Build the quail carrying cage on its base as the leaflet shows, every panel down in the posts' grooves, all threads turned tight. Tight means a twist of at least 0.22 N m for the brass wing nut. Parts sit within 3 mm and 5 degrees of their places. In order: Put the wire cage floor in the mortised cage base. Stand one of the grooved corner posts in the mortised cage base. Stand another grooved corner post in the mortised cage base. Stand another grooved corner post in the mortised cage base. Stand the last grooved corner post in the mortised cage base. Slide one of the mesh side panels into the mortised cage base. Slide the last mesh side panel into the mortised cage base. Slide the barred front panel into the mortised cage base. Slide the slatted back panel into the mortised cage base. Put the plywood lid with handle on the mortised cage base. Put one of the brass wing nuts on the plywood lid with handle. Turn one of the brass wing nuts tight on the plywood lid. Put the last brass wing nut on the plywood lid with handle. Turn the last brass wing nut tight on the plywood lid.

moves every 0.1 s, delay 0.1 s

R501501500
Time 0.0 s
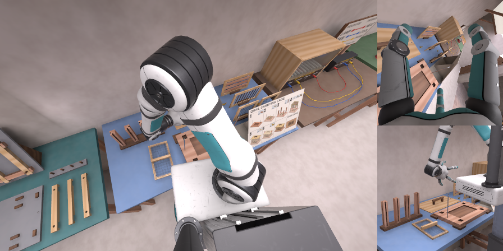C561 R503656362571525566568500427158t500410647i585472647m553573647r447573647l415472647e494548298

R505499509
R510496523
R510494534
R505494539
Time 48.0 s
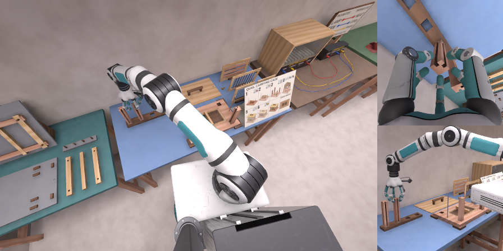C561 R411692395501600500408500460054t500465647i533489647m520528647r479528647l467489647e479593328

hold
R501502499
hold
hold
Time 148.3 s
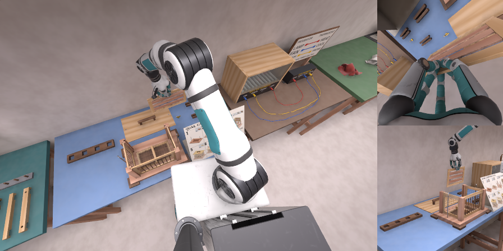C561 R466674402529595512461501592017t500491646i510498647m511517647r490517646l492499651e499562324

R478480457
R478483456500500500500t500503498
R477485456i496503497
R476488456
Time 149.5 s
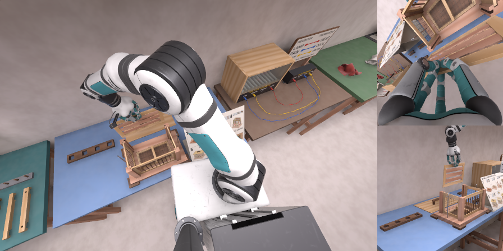C561 R433658350529595513460500592017t500491646i510498647m511517647r490518646l492499651e492549297

R500500499
R501500500t500502498
hold
hold
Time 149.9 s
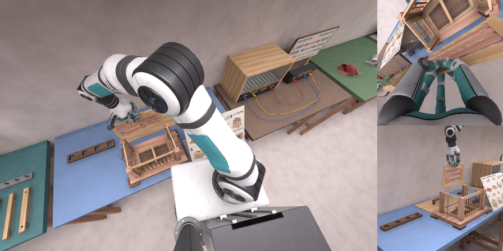C561 R432658348529595512460500592017t500491645i510498647m511517647r490518646l492499651e491550297

hold
hold
hold
hold
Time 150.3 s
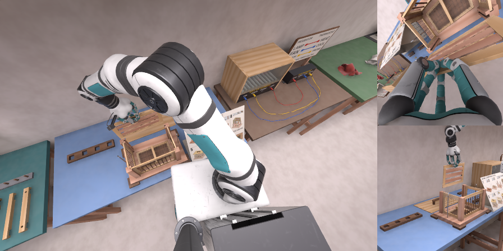C561 R432658348529595512460500592017t500490645i510498647m511517647r490518646l492499651e491550297

hold
hold
hold
hold
hold
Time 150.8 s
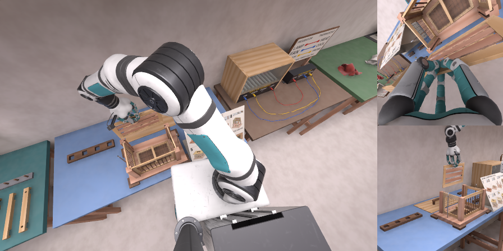C561 R432658348529595512460500592017t500490645i510498647m511517647r490518646l492499651e491550297

hold
R503508498500503500500
R504515496500506499500
R503515497500505499500
R502512499
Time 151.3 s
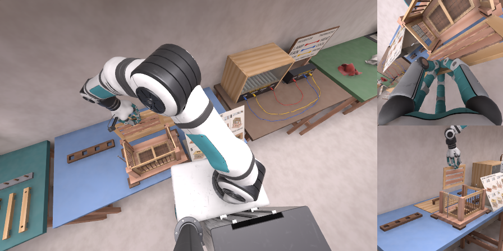C561 R433662348530595511465501594017t500490645i510498647m511517647r490518646l492499651e490551297

R502510500
R501508499
R501505499
hold
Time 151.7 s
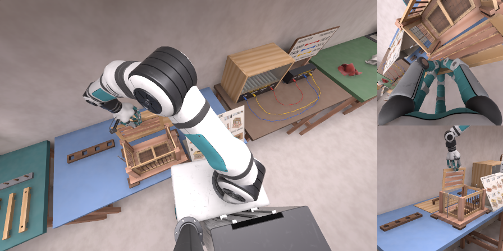C561 R433667347531595510466501594017t500490645i510498646m510517646r490518647l492499651e488552298

hold
R501500500
hold
hold
Ri497503498
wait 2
R501499500
R501491500
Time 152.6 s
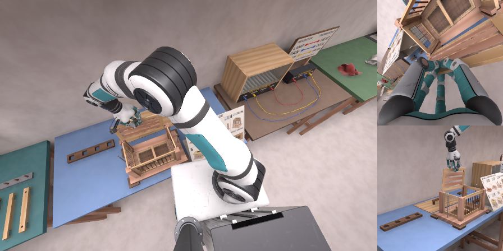C561 R433667347531595510466501594017t500490645i510498646m510517646r490518647l492499651e488553298

R501483499
R502483499
R502488499
R501494500
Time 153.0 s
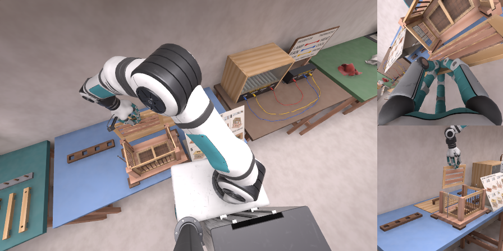C561 R433660347530595510466501594017t500490645i510498647m510517646r490518647l492499650e490550297

R501498500
hold
hold
hold
